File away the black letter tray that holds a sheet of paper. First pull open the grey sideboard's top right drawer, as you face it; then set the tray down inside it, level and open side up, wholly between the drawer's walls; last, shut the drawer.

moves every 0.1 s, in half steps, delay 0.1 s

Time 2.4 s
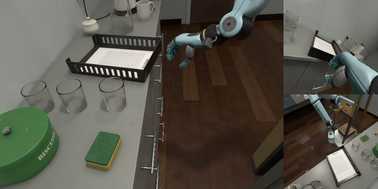C540 R528609419466593513425464556036t515521624i521572625m504572625r488573622l472575609e618490402

R520580600510468508500e612642570
R512582602510468508500e605652559
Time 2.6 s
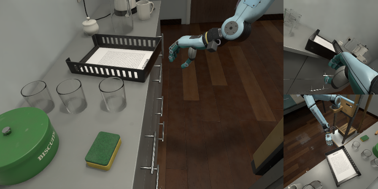C540 R530616427463592512421462548036t515521624i521572625m504572625r488573622l472575609e627501408

R504584600511468510500e602672549
R497584597511470510500
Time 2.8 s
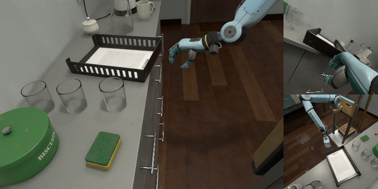C540 R530623435459591511418459539036t515521624i521572625m504572625r488573622l472575609e635514413

R494576586510474508500
R494558569507480504500
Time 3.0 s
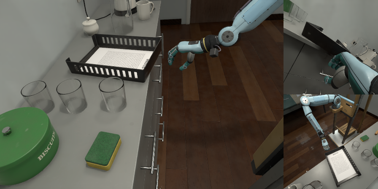C540 R530630442456589509416456531036t515521624i521572625m504572625r488573622l472575609e643530415

R496540550505486505500e565650495
R498532542505492503500e539612493
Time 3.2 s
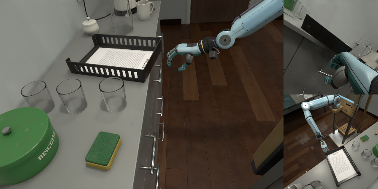C540 R529634447455589508415454526036t515521624i521572625m504572625r488573622l472575609e649544415

R497530538505494503500e492546502
R496528536505492503500e455492511
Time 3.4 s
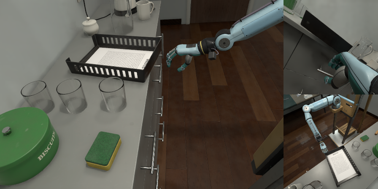C540 R529636450454588509415453524036t515521624i521572625m504572625r488573622l472575609e651550415

R494528534505490503500
R492544551505484503500
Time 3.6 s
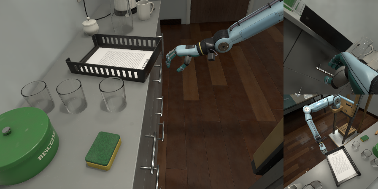C540 R529639453453588509415452521036t515521624i521572625m504572625r488573622l472575609e645548416

R490562568507478504500
R492552560507480504500
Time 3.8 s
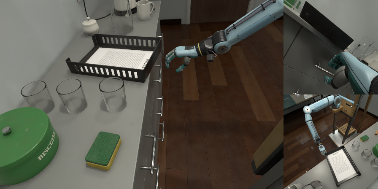C540 R528644458451587507414451516036t515521624i521572625m504572625r488573622l472575609e635547418

R496530534504486501500
hold
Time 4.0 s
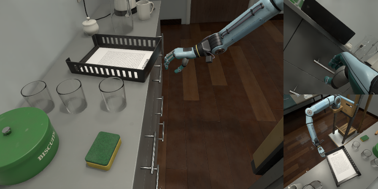C540 R527648462450586506414450511036t515521624i521572625m504572625r488573622l472575609e629549418

R498500500500498500500
hold
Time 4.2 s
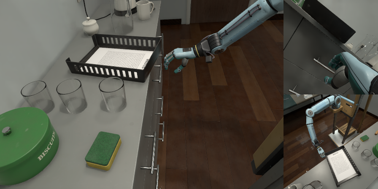C540 R527648463450587506414450510036t515521624i521572625m504572625r488573622l472575609e628549418

hold
hold
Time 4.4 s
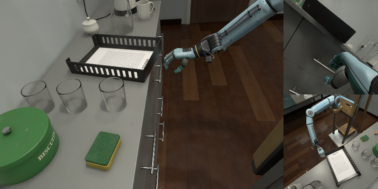C540 R527648463450586506414450510036t515521624i521572625m504572625r488573622l472575609e627549418

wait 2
R501496498
R501494498
hold
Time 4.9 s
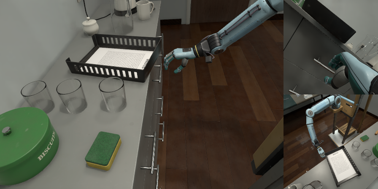C540 R527648463450586506414450510036t515521624i521572625m504572625r488573622l472575609e628549418

R501496498
hold
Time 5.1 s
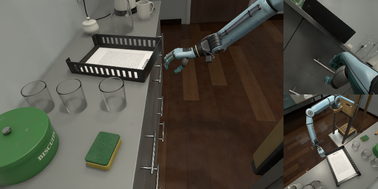C540 R527647462450586506414450510036t515521624i521572625m504572625r488573622l472575609e628548418

hold
R469506501
R441516504e455534501
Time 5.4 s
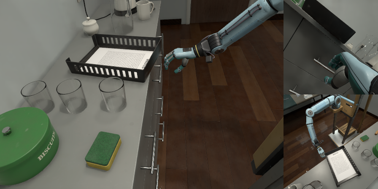C540 R527648463450586506414450510036t515521624i521572625m504572625r488573622l472575609e627549418

R423528504e438546499
R430534507e439546494
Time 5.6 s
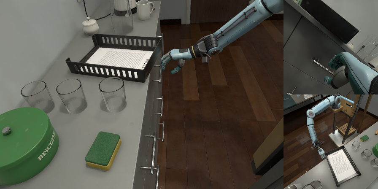C540 R520650463450587505414450510036t515521624i521572625m504572625r488573622l472575609e622552418

R450538504
R471544501t500501500i500498500m500498500r500498500l500499500
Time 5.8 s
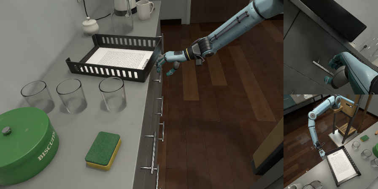C540 R515653464450587505414450510036t515521624i521572625m504572625r488573622l472575609e617556418

R487538499t500504500i500495500m500495500r500495500l500496500
R494526499m500495500r500495500l500496500
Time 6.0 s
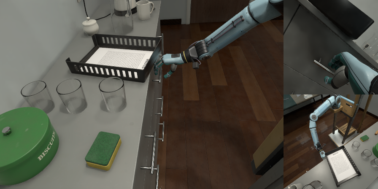C540 R514657464450587505414450510033t515522624i521570625m504570625r488570622l472574609e614560417

R494512499t500504500i500495500m500495500r500495500l500495500
R494504499t500503500i500495500m500495500r500495500l500495500
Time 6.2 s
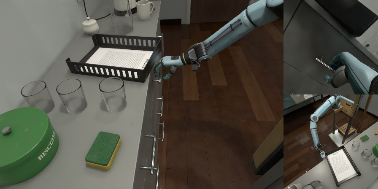C540 R513659464450587505414450510027t515525624i521567625m504567625r488567622l472571609e613561417

R494500499t500503500i500495500m500495500r500495500l500495500
R494498499t500503500i500495500m500495500r500495500l500495500
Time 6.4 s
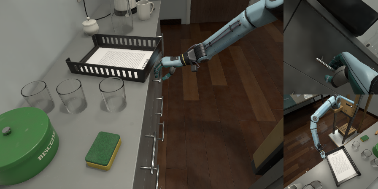C540 R512659464450587506414450510022t515527624i521564625m504564625r488564622l472568609e613562417

R494498499t500503500i500495500m500495500r500495500l500495500
R498498499t500503500i500495500m500495500r500495500l500494500
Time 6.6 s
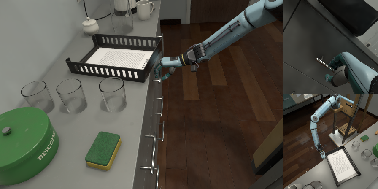C540 R512659464450587506414450510017t515528624i521561625m504561625r488561622l472564609e612562417

R514498497t500504500i500495500m500495500r500495500l500494500
R535498493t500504500i500495500m500495500r500495500l500494500
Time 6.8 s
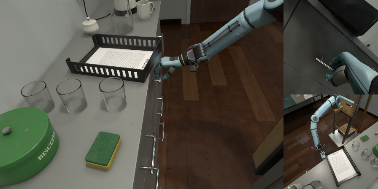C540 R512659464450587506414450510012t515530624i521557626m504557625r488558622l472561610e612562417

R570496491t500504500i500494500m500495500r500495500l501499500
R602498488t500504500i500498499m500495499r500499499e590480505
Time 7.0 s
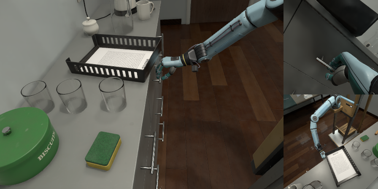C540 R515659463450586505414450509010t515533624i521560627m504556626r487559623l471564611e615561417

R632500484t500504500m500499499e614478503
R644500484t500504500e619480500
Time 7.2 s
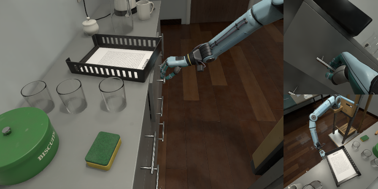C540 R525659462450587506414450509005t515535624i521558626m504553625r487557622l472563610e624559418

R642500482t500504500m500501500e612476494
R640500483t500504500i500499500e604474489
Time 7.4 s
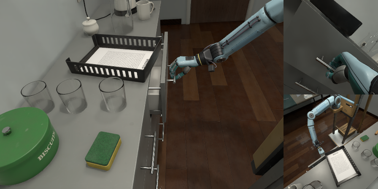C540 R536659461450586506414450510003t515538624i521558626m504554625r487557622l472563610e633557417

R642500482t500504500e598476487
R642500482t500504500e593476484
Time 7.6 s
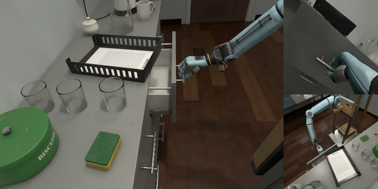C540 R547659460450586506414450510001t515540624i521558626m504555625r487558622l472563610e641555417

R642498482t500502499i500496498m500499499e592476480
R642500482t501512495i499490496m500496498r500497499l500496499
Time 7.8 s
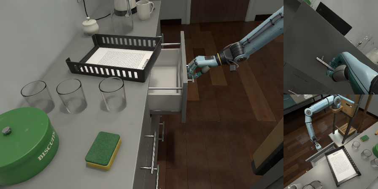C540 R559659458450586506414450509000t515542624i521558626m504554625r487558622l472563610e648553415

R644500482t503523489i499484494m501493497r501496498l501495499
R642500482t504529484i498481492m501491496r501495498
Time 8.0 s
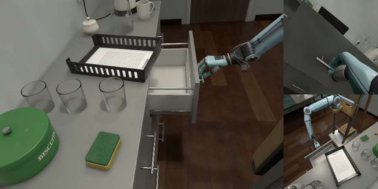C540 R570659457450586506414450510000t516546622i521556625m504552624r487556621l472562610e655551413

R638498483t504527484e575480471
R632498483t503520489i500486494m500495497r500497499
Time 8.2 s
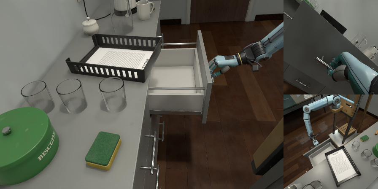C540 R581659456450586506414450509000t515547622i516556625m505551624r488556621l472563610e661549411

R612498485t502507497i504494498m500499499r500499500l500499500
R588496489t501499500i504500500m500501500r500501500l501500500
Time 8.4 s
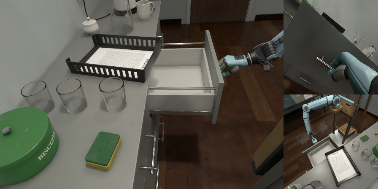C540 R591659455450586506414450509000t516547622i520556625m504551624r488556621l472563610e666548409

R553496491t500499500i501501500m500502500l500501500
R528494495t500499500r500502500
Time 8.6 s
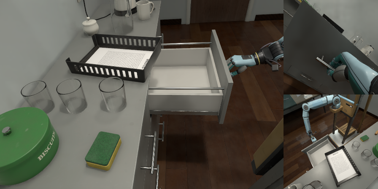C540 R597659454450586506414450510000t516545622i521557625m504552624r488557621l473564610e669547408

R512494497t500499500i500501500m500502500l500501500
R506492499t500497500i500502499m500503500r500503500l500503500
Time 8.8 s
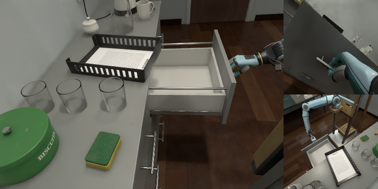C540 R598659454450586506414450510000t516545622i521558626m504554624r488559622l472565610e669547408

Rt500491501i500506499m500509500r500505499l500506499
Rt499486502i500510499m500511500r500510499l500506499
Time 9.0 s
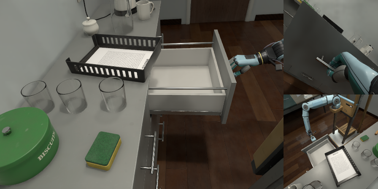C540 R598659454450586506414450510003t516542622i521561625m504558625r487562622l472568610e669547408

Rt499486502i500512500m500514500r500511499l500505499
Ri500505500m500509500l500501500
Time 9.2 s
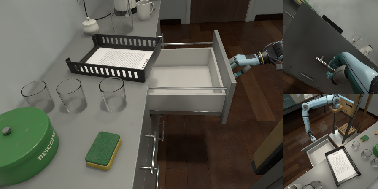C540 R598658454450586506414450510020t515532624i521569625m504566624r487569621l473571609e669546408

Rt500495501i500499501m500502501r500501500l500499500
Rt500497500m500498501r500497501l500498500
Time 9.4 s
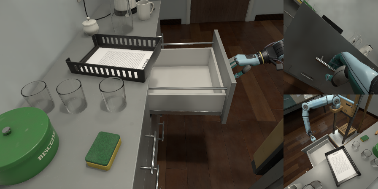C540 R598658454450586506414450510027t515528624i521570625m504570625r487572621l473571609e669546408

hold
hold
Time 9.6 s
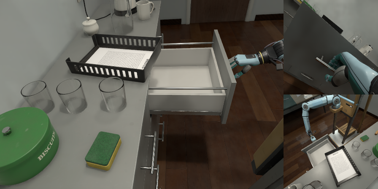C540 R598658454450586506414450510026t515527624i521568626m504568625r487569622l473570609e669546408

R495498497r500499500
hold
hold
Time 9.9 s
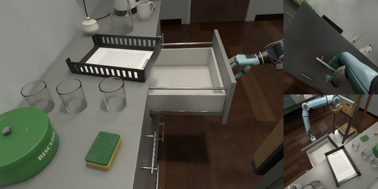C540 R598658454450586506414450510027t515526624i521568626m504568625r488568622l473570609e669546408

hold
hold
